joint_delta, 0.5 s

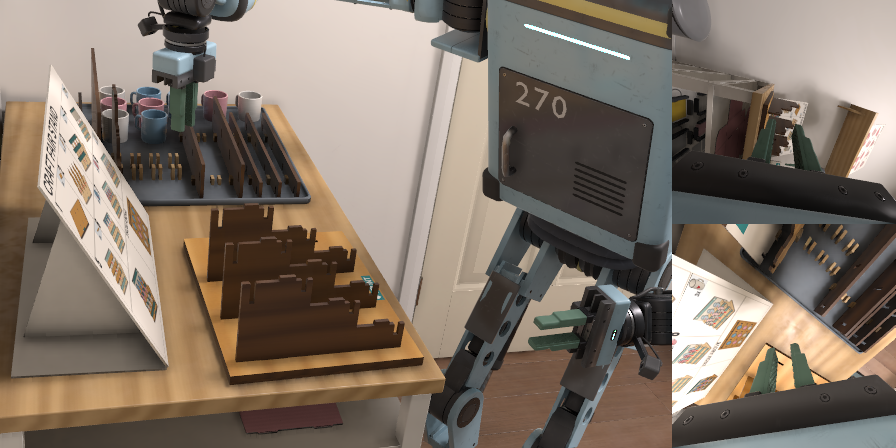R joints 100 72 -79 95 88 -92 93, 468 -470 186, -1 1 -100, -94 -33 0, 20. L joints 54 51 -116 122 -83 -77 25, 308 139 51, 90 -43 1, -1 1 100, 24. Torso joints 463. Base. Camera 1312 583 724, -68 -57 -46, -68 72 12

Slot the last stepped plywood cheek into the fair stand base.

R471564523379500517536500 L500500500500500500499500
